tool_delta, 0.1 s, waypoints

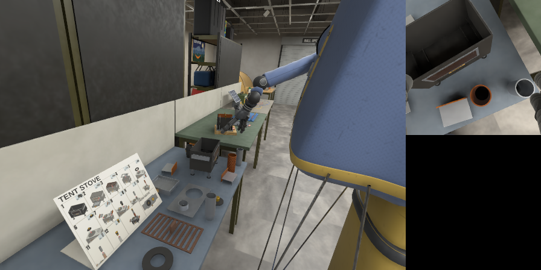R 220 412 1261, -37 89 26, 75 13 65, 152, tips 0 -92 177, 15 90 178, -15 90 178. Base. Camera 721, 2 34 94, 100 -5 0

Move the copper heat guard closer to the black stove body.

R493504498499498491500t500500500i500500500m500500500 B500501500
